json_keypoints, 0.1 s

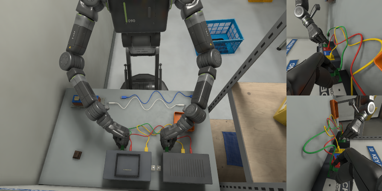R 643 -92 61, 71 3 -71, 2 100 6, 3, tips 14 33 124, 16 57 125, 6 45 62, -10 43 56, -22 42 50. L 652 122 63, 70 -9 -71, 7 100 -6, 4, tips 13 -32 124, 16 -57 126, 7 -45 62, -10 -43 56, -22 -42 51. Base. Camera 802 29 901, -46 -2 -89, 1 100 -3
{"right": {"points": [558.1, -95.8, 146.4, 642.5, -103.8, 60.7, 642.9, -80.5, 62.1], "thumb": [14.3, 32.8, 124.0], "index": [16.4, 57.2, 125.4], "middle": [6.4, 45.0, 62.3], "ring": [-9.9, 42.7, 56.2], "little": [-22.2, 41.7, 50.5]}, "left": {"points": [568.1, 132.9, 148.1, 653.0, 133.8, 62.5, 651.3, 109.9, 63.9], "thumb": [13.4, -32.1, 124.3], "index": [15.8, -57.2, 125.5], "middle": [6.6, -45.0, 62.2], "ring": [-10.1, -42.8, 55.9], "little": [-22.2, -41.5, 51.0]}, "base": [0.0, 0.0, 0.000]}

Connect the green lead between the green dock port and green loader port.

{"right": {"points": [559.6, -96.2, 146.1, 644.1, -102.7, 60.7, 644.5, -82.7, 61.8], "thumb": [18.7, 61.0, 112.7], "index": [21.4, 30.3, 112.4], "middle": [6.3, 45.0, 63.1], "ring": [-9.9, 42.8, 56.1], "little": [-22.0, 41.7, 50.3]}, "left": {"points": [568.8, 133.8, 147.4, 653.6, 132.7, 62.0, 652.2, 112.8, 63.1], "thumb": [14.8, -46.0, 120.3], "index": [17.7, -44.4, 120.7], "middle": [6.6, -45.0, 62.1], "ring": [-10.2, -43.0, 55.7], "little": [-21.6, -41.6, 51.7]}}
